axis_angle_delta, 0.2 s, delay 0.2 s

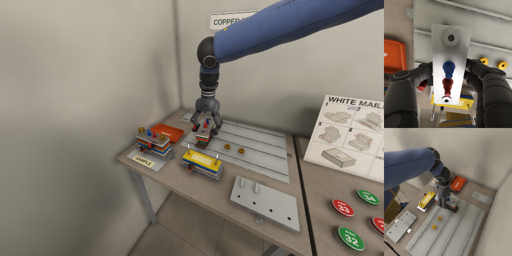R 698 4 83, 0 0 -100, -22 -98 0, 50, tips 0 -36 177, 15 37 178, -15 37 178. Base. Head 7 34. Camera 144 7 471, 82 10 -56, 12 -99 0

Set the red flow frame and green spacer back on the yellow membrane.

position: -5.5 0.3 2.3; rotation: 0.01 0.00 1.00 27.7; gripper: 3.5; thumb: 0.0 2.0 -0.6; index: 0.0 -1.7 -0.4; middle: 0.0 -1.7 -0.4
base: 0.0 0.0 0.0
